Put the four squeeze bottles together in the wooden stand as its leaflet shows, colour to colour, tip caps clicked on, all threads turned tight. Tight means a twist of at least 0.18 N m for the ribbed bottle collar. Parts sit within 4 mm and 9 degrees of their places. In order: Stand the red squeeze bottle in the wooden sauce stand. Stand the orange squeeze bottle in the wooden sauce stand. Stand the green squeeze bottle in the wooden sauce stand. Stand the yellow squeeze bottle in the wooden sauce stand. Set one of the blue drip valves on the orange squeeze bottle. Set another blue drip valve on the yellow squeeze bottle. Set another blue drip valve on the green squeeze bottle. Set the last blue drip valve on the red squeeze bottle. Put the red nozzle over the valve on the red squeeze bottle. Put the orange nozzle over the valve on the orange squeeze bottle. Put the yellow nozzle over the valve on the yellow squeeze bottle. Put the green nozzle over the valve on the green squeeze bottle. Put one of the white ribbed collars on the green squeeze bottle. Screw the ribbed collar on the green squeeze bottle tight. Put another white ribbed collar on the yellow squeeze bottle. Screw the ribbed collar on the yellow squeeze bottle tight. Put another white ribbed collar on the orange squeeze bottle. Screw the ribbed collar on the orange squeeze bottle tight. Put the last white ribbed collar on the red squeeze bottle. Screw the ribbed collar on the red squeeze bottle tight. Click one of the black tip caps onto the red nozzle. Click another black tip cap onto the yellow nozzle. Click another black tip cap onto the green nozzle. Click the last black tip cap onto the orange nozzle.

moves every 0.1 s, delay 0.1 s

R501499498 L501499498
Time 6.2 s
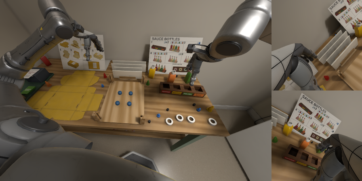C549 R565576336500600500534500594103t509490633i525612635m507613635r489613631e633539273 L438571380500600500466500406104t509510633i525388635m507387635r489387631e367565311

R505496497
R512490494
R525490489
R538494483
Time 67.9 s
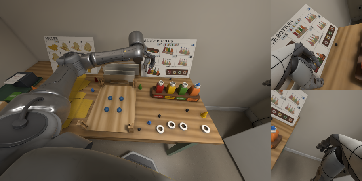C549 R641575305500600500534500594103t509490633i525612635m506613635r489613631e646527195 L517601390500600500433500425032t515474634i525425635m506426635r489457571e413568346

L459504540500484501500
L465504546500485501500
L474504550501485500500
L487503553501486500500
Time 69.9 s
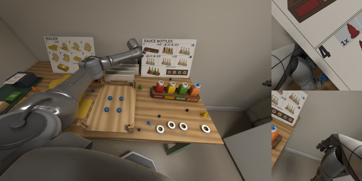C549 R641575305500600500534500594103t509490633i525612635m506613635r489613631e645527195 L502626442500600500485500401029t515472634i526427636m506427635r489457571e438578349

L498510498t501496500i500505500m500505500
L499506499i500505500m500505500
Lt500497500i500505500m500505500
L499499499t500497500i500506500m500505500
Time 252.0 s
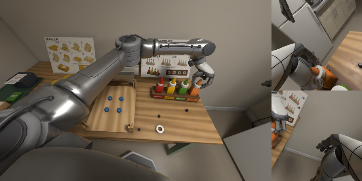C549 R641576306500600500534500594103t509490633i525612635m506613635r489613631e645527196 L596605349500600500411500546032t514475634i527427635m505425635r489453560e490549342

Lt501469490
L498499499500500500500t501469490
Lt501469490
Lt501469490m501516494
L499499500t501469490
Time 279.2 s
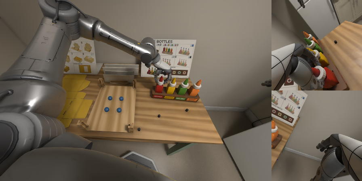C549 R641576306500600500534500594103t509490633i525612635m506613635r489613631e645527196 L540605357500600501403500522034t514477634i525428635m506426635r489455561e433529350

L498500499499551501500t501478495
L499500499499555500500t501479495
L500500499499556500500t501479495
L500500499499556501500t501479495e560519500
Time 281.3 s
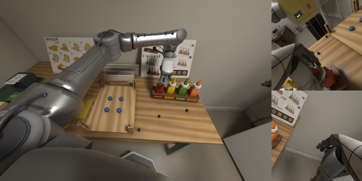C549 R641577305500600500534500594103t509490633i525612635m506613635r489613631e645527195 L540606356499600500494500600040t513480634i526424635m506423635r489453560e462546351

L497499500500447499500t500502500
L497498499500446499500t500499500e448484501
L498498499500445499500t500499500i500501500
L499498499500445498500e459469494
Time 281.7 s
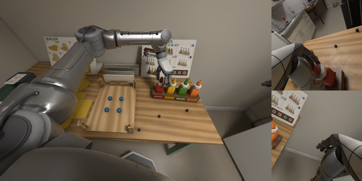C549 R641576305500600500534500594103t509490633i525612635m506613635r489613631e645527195 L540605356498600500434498575045t513482634i526420635m506420635r489453560e442539352

L499498499500449498500i499502500
L498498498500458498500e485457489
L498499498501465498500i500501500
L498499498501467498500e497474492
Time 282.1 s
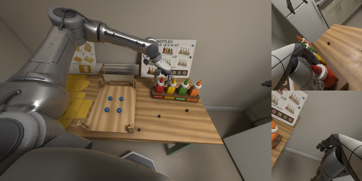C549 R641576305500600500534500594103t509490633i525612635m506613635r489613631e645527196 L540605356498600499401498517044t513481634i525422635m506420635r489453560e435522348

L498499497500466499500e488510501
L498500497500464499500t500499500i500498500r500502504e484541509
L498500500501461499500t500498500r500501505
L499499501501455499500i500498500r500501506
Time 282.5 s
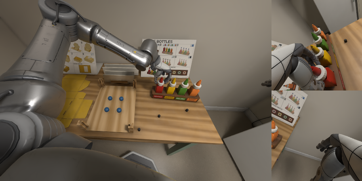C549 R641576306500600500534500594103t509490633i525612635m506613635r489613631e645527196 L539606356499600499405498467044t513481634i525421635m506420635r489454563e430531350

L501499499501449499500r500501506
L501499498502446499500e538509505
L500499498502447500500r500502504
L500498499501452501500r500501502
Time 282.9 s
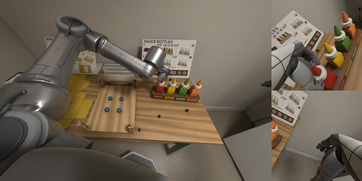C549 R641576305500600500534500594103t509490633i525612635m506613635r489613631e645527196 L540605356501600499451500413044t514480634i525420635m506420635r489456569e442535352

L499498500501459501500e543496499
L498499499501469501500t500499500e534490497
L498499499501479501500
L499499499501489501500
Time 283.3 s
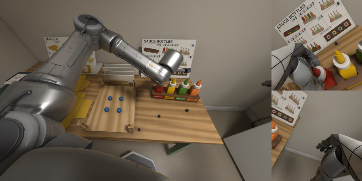C549 R641576306500600500534500594103t509490633i525612635m506613635r489613631e645527196 L540605356502600500502500400044t514480634i525420635m506420635r489457571e455533351

hold
hold
L498499499500500501500
Lt500499500
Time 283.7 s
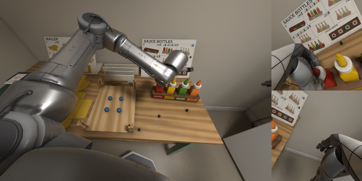C549 R641576306500600500534500594103t509490633i525612635m506613635r489613631e645527196 L540605356501600500508500400043t514480634i525420635m506420635r489457571e457533351

L499499500500501500500i500504500m500504500
L499499500500503500500i500505500m500505500
Li500505500m500505500
Li500505500m500505500
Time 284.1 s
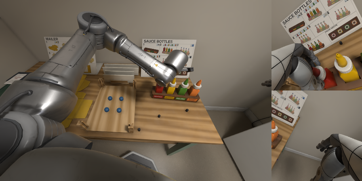C549 R641576306500600500534500594103t509490633i525612635m506613635r489613631e645527196 L540605356500600500506500400039t514479634i525424635m506424635r489457571e456533351

L499499499500501500500i500505500m500505500
Li500505500m501500500
L499499499500504499500t501489498i500503499m500503498
L498500499500508499500t502476494i499508497m500509496r500500497
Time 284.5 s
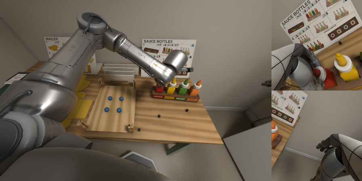C549 R641576306500600500534500594103t509490633i525612635m506613635r489613631e645527196 L540605356500600500504500400037t513480635i526428636m507426636r489457571e455533351

L498500499500511500500t503467491i498513496m499514495
L498499499500512500500t502475494i498512497m500512496r500500497
L498499499500512500500t502477494r500500497e490497500
L499499500500513500500t502477494r500500497
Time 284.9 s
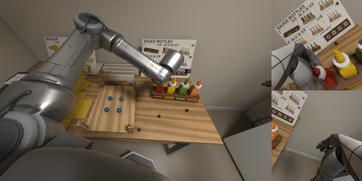C549 R641576306500600500534500594103t509490633i525612635m506613635r489613631e645527196 L540605356500600500489500401033t514476634i526427635m507426635r489457568e451533351

L499499500500523500500t502475493i498513496m499513495r500500497
L498499500499539499500t502472492i498514496m499514495r500499497
L497500500499550499500t503470491i498515495m500515494r500499497e454504499
L497499500499554499500t503467490i498516495m500516494r500499497
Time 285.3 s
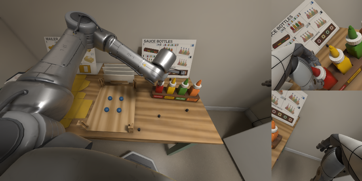C549 R641576306500600500534500594103t509490633i525612635m506613635r489613631e645527196 L540605356499600500449499414033t514476634i526427635m506427635r489456564e438533351

L498500500499553499500t503467489e471492495
L498500499499553499500t503467489r500499498e486479493
L498500500499548499500t503467489e503464491
L498499502499540499500t503468490r499498499
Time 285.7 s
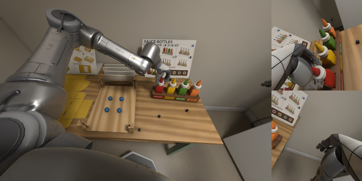C549 R641576306500600500534500594103t509490633i525612635m506613635r489613631e646527196 L540606356499600500404499473033t514476634i527427635m506427635r489455561e432525348

L498499503500534499500t503468490e509496500
L499500502500535499500t503468490e500537510
L498500500499542500500t503467489i497516495e506560515
L498500499499549501500t503467489
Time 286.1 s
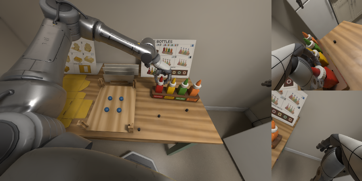C549 R641576306500600500534500594103t509490633i525612635m506613635r489613631e645527196 L540605357500600501403500525033t514476634i527428635m506427635r488453560e433533351

L499500498499553501500t503468490
L500500498499553501500t503468490
L500500498499548501500t503467490e551517502
L499500499499541501500t503467490
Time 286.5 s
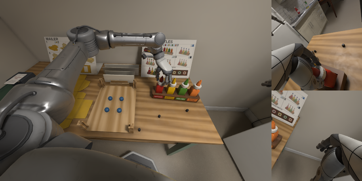C549 R641576305500600500534500594103t509490633i525612635m506613635r489613631e645527196 L540605356501600500452500588033t514476634i526427635m506427635r488453560e448546353

L498500499500531502500t503468490
L498500499500521502500t502468490i497517495
L499500500500512501500t502468490
L499500500t502469490
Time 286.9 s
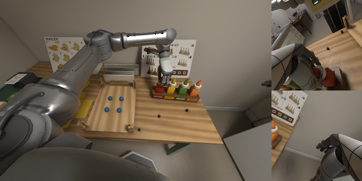C549 R641576306500600500534500594103t509490633i525612635m506613635r489613631e645527196 L540605356500600499481501598032t514475634i525426635m505427635r488453560e458548352

Lt502469489i498519494
L498500500501501501500t502469490
Lt501478494i499514496m501512496
Lt500494499i499504499m500504499
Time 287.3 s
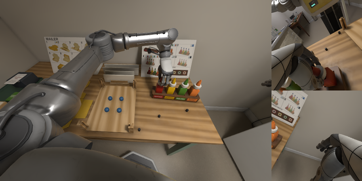C549 R641576306500600500534500594103t509490633i525612635m506613635r489613631e645527196 L540605356500600499482501598032t514475634i525426635m505427635r488453560e458548352

Lt500501500i499500500m500499500
Li499500500
L499500499t500501500i499500500
Li500499500m500499500
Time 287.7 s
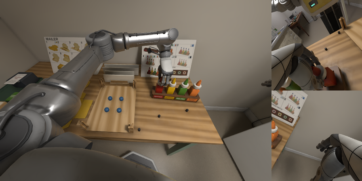C549 R641576306500600500534500594103t509490633i525612635m506613635r489613631e645527196 L540606356500600500483500599037t514477634i525423636m505425635r488453560e459548352

Lt500503500i500497500m500497500
Lt499504500i501495500m501494500r500502504
Lt500503500r500501505
Lt500501500i501497499r500501506
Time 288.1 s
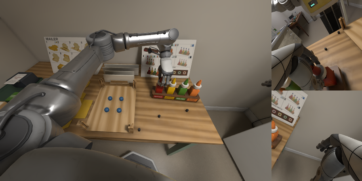C549 R641576305500600500534500594103t509490633i525612635m506613635r489613631e645527195 L540606356499600500483500599044t514480634i525419636m506421635r489454562e459548352

Lt500499500i500500499m501500500r501501506
L498496499t500501500i500499500m501498500r501501505
L498484499t499504500i500496500m500495500r500502504
L498471499m500495500e504483499
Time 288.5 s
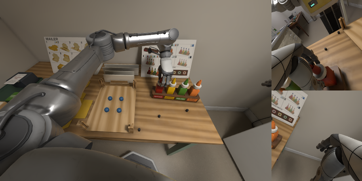C549 R641576305500600500534500594103t509490633i525612635m506613635r489613631e645527195 L540605356499600500483500599047t513481634i526417635m507418635r489456569e459547352

L498462497500500501500
L496462493
L491475484499500502500
L485490474499500502500e486492501
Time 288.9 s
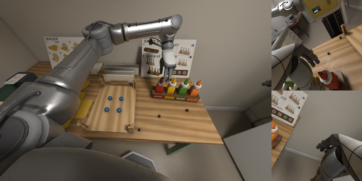C549 R641576305500600500534500594103t509490633i525612635m506613635r489613631e645527195 L539590354498600500483500599054t513484634i526414635m507414635r489457571e457539351

L479504464499500503500e477496501
L475511457499499503500e475501502
L474515453499499503500e473504501
L474515452499499503500e476502500
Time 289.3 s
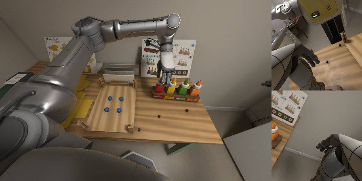C549 R641576305500600500534500594103t509490633i525612635m506613635r489613631e645527195 L530593339494600499483499598054t513484634i526414635m507414635r489457571e446537352

L473516452498500504500e480504500
L473516452498500504500e483504500
L474516452498499503500e484505500
L474516452498499503500e487503499
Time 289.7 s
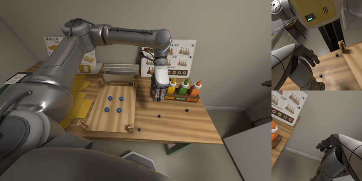C549 R641576305500600500534500594103t509490633i525612635m506613635r489613631e645527196 L519599320489599499482499598054t513484634i526414635m507414635r489457571e438538352

L474519453498499504500
L475523455
L477529459499500503500
L480535465499500503500
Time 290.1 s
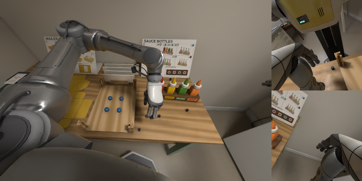C549 R641576306500600500534500594103t509490633i525612635m506613635r489613631e645527196 L509607301484599498481499598054t513484634i526414635m507414635r489457571e435541352

L486538475e505523502
L491537484499499501500e505524502
L496529492e504521502
L498521497499500500500e503515501
